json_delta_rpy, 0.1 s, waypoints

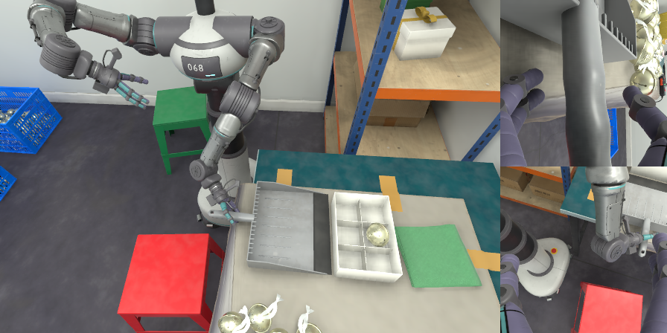R 303 -82 356, -20 71 -67, 93 36 10, 83, tips 0 -50 96, 8 49 97, -8 49 97. L 454 126 40, 67 60 -44, 59 -6 81, 52, tips 0 32 96, 8 -31 97, -8 -31 97. Camera 817 271 776, -59 -14 -79, -14 99 -7

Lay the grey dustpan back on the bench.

{"right": {"position": {"x": 0.6, "y": 0.1, "z": 0.3}}, "left": {"position": {"x": -24.4, "y": -4.0, "z": 17.6}, "rotation": {"roll": -0.2, "pitch": 0.0, "yaw": 0.1}, "grip": 0.96, "thumb": {"thumb_x": 0.0, "thumb_y": 14.7, "thumb_z": 0.1}, "index": {"index_x": 0.0, "index_y": -15.7, "index_z": 0.1}, "middle": {"middle_x": 0.0, "middle_y": -15.7, "middle_z": 0.1}}}
